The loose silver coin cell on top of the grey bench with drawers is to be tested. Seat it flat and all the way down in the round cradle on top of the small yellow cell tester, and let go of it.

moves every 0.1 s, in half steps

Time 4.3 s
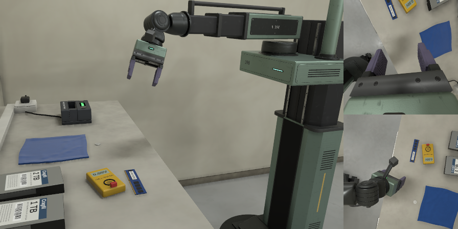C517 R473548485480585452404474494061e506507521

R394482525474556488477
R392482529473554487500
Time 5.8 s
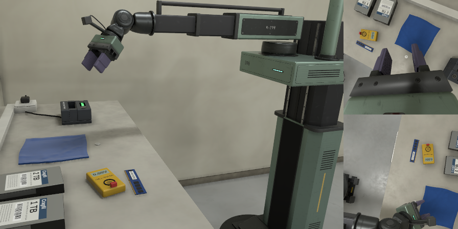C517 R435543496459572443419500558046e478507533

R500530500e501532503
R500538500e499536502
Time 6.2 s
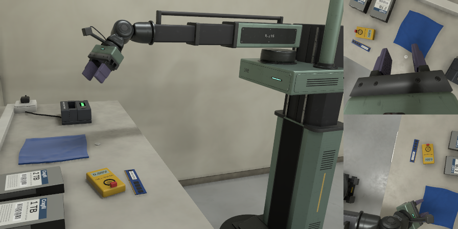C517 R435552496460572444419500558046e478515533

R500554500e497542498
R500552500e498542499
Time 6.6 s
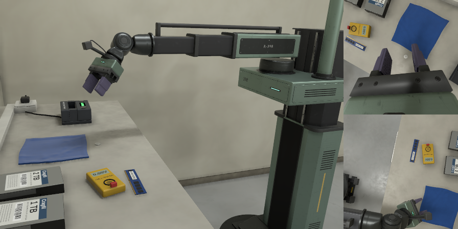C517 R435562496460573444419500558046e478526533

R500552500e498542499
R500550500e500542500
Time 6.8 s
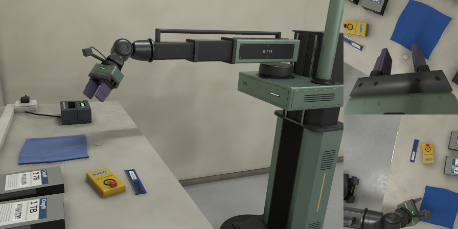C517 R435566496460573444419500558046e478530533

R500550500e500542500
R500550500e500542500
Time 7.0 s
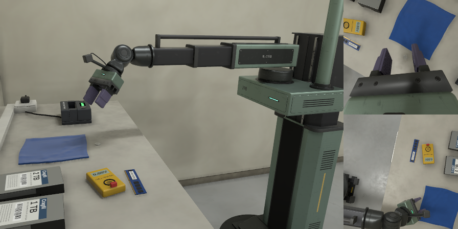C517 R435571496460573444419500558046e478535533

R500550500e500542500
R500552500e498542499
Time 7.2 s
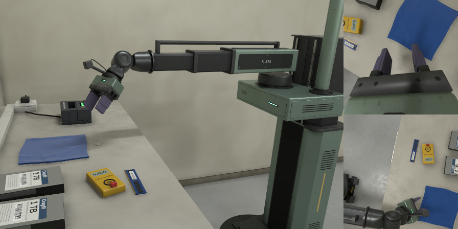C517 R435577496460573444419500558046e478540533

R500552500e498542499
R500550500e500542500
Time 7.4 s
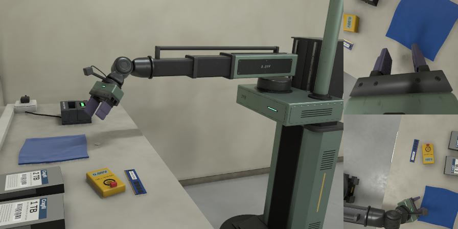C517 R435581496460573444419500558046e478545533

R500550500e499542502
R499552502e498542499
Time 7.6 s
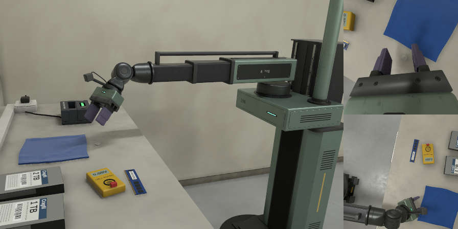C517 R435587496460573444419500558046e478551533

R500550500e500542500
R500550500e500542500
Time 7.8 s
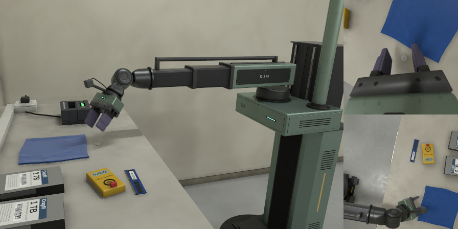C517 R435591496460573444419500558046e478556533

R500550500e498542499
R500548500e500542500
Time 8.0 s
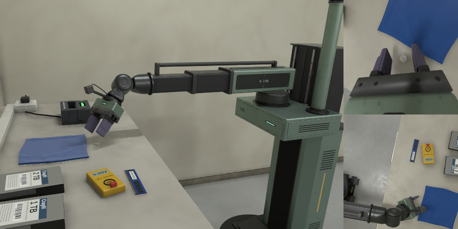C517 R435596496460573444419500558046e478560533

R500540500e502542504
R500528500e502532504
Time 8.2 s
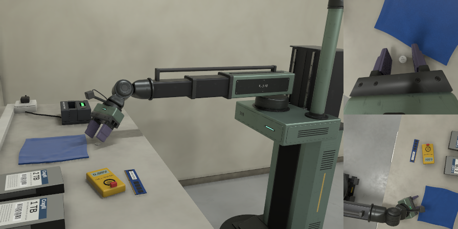C517 R435601496459571443419500558046e478565533

R500514500e502516501
hold
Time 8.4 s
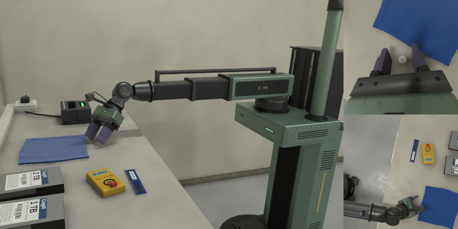C517 R435602496459571443419500558046e478567533

hold
R500506500505500496489
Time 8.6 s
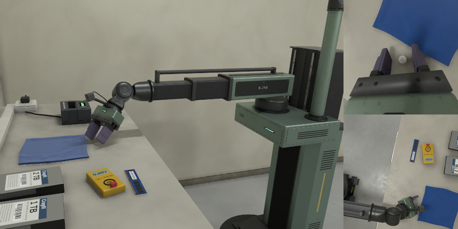C517 R435602496460572443419500558046e478567533

R502514501509500494500
R500512500508500495500
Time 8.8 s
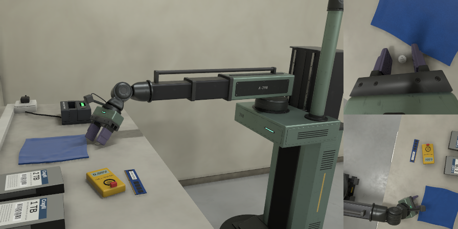C517 R435604496461575446419500558037e477567532

R500506500505500496500
R500504500
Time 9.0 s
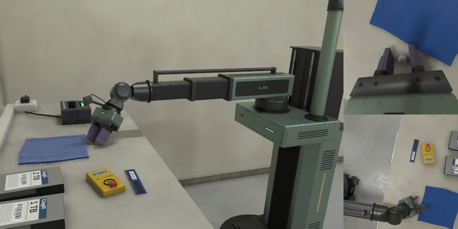C517 R435604496462576447419500558035e477567532

hold
hold
R500500500500500500482
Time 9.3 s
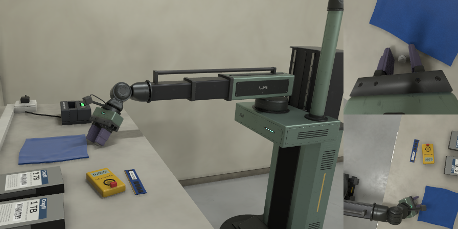C517 R435604496462576447419500558035e477567532

hold
hold
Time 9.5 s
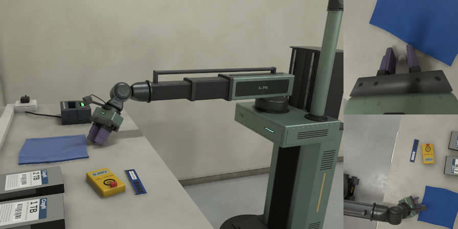C517 R435604496462576447419500558026e477567532

hold
hold
hold
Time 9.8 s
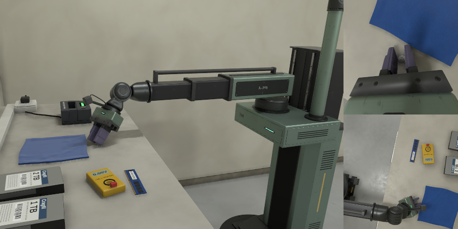C517 R435604496462576447419500558019e477567532

R500486500490496508497
R504470498479494515500
